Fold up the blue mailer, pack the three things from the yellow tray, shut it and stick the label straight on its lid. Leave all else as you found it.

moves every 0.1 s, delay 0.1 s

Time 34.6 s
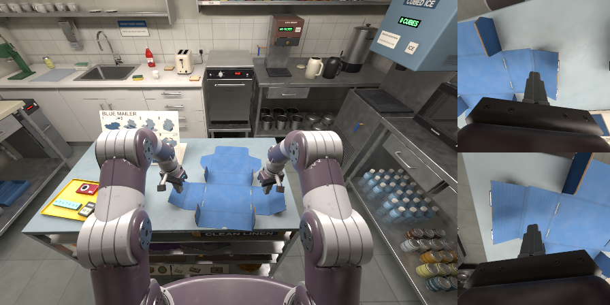C544 R532679365495600499412495452000e539571318 L445674361506600499411506545000e446565313 E500543

R452505504502457499500 L517497470501530502500
R452511505501458499500 L517499470501530501500
R452519505501459499500 L517500470500530501500
R453527505502460499500 L517500471501529501500
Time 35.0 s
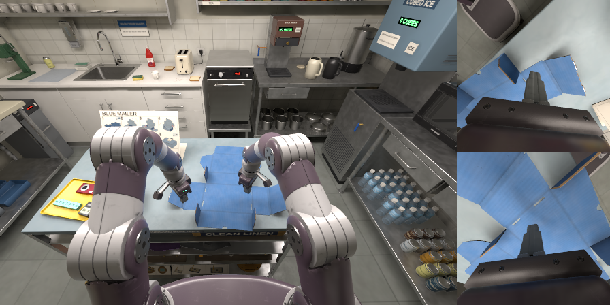C544 R511682367499600499458498409000e526578320 L452674348503600499440503580000e451559306 E500543

R465526503502469499500 L517501471501529501500
R483520500502485500500 L517502470501530501500
R497513500 L518503470501529501500
R502509500 L518503470501529502500
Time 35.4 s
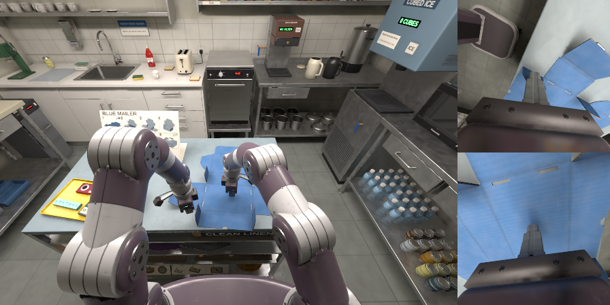C544 R499692368501600500493500400000e519586322 L459675336501600500481500598000e457556300 E500543

R501507499 L514514477500523501500
R500507499 L506534489500511500500
R500506500 L501534501
R500505500 L500514511
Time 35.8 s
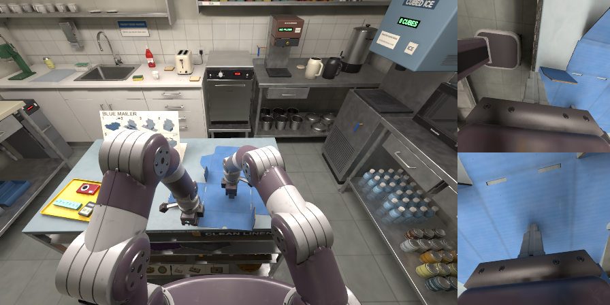C544 R499696369500600501493501400000e519588324 L463684329500600500508500600000e460562306 E500543

R501506499 L501495514
R501508499500500500500 L502485513
R501509499 L502483515
L502484520
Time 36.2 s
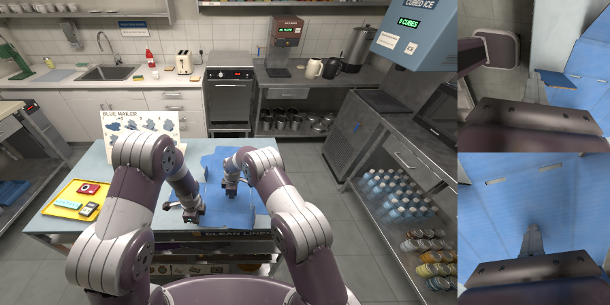C543 R499696369500600501493501400000e519589325 L464682335500600500507500600000e459561306 E500543

L502485526
L502487530
L503492532
L503498533501500500500
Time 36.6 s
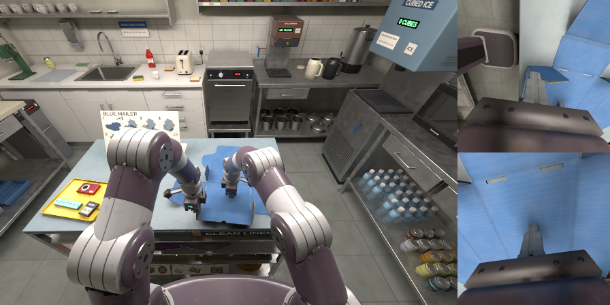C543 R499696370500600502493502400000e519589325 L465676345500600500507500600000e459560308 E500543

L503503532
L502509529
L501512524
L501514516
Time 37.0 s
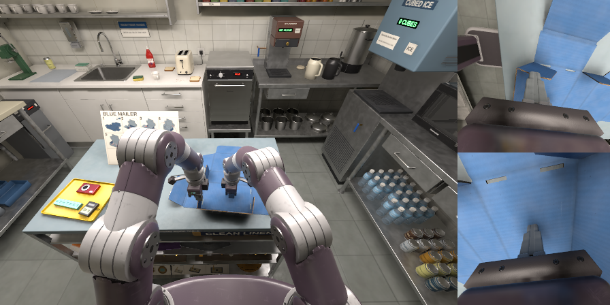C543 R499696370500600502493502400000e519589325 L466675358499600501507499600000e459565313 E500543

L500510508
L499502498
L499493496
L500485501
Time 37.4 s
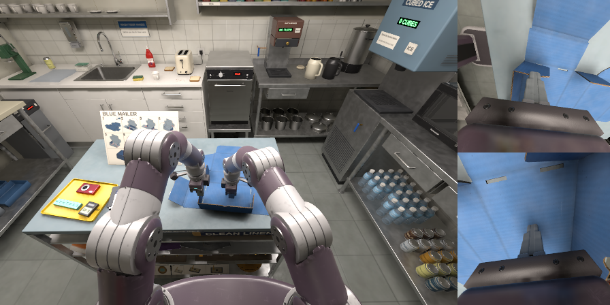C543 R499696370500600501493501400000e519588324 L466675360500600501507499600000e459565313 E500543

L501485517502500500500
L503492539506500499500
L504498553508500499500
L504500557509500499500
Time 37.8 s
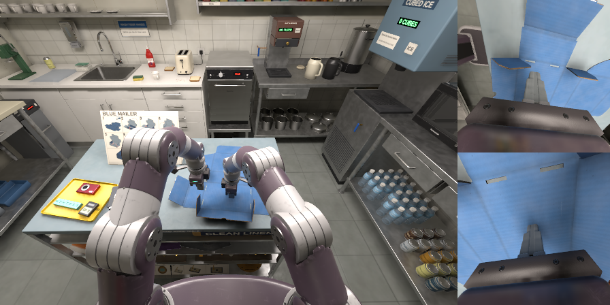C543 R499696370500600501493501400000e519588324 L466671371500600506507494600000e459569317 E500543

L504500557510500499500
L504500557511500499500
L503505555511500500500
L503513554510500500500
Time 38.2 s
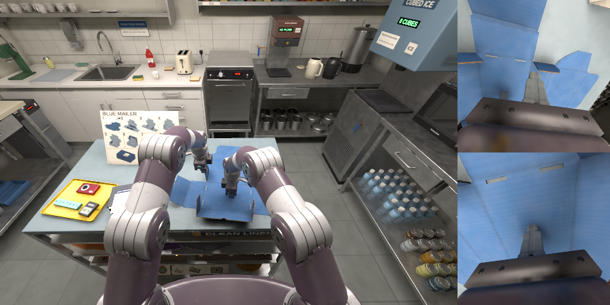C544 R499696369500600501493501400000e519588324 L468671396501598519507481598000e460582326 E500543

L503514541508500499500
L501508519
L500501505
hold
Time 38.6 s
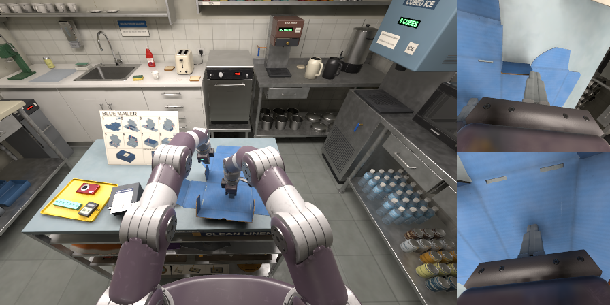C544 R499696369500600501493501400000e519588324 L468676409502596527507473596000e460591330 E500543

hold
L500500506500501500500
L499503511500502500500
L500521514
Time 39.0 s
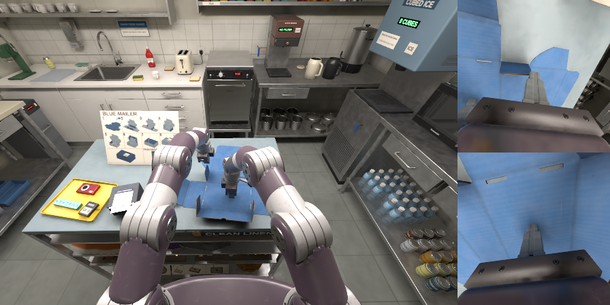C543 R499696369500600501493501400000e519588324 L468676411502596528508472596000e460595332 E500543

L501536512
L500525502
L499504491
L499490485
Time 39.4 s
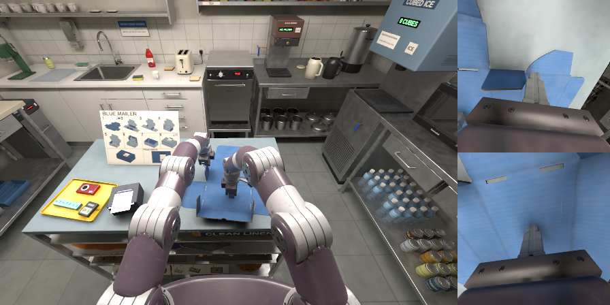C544 R499696369500600501493501400000e519588324 L468686413503596527509472596000e460602333 E500543

L500485484
L499484481498500501500
L498483477
L498485472
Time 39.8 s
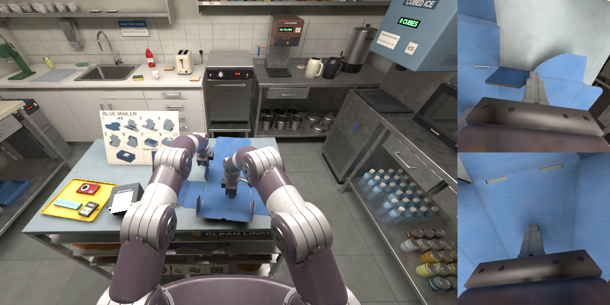C544 R499696369500600501493501400000e519588324 L468679407502596528509472596000e460589329 E500543

L498488469498501500500
L497493467
L497498467497500500500
L497503469
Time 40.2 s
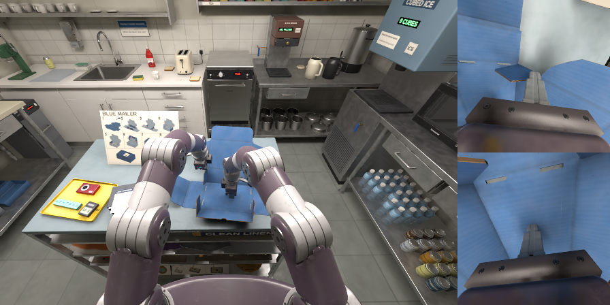C544 R499696369500600501493501400000e519588324 L466675394502596527509473596000e459577322 E500543

L497507472
L498508478
L499508485
L499509492
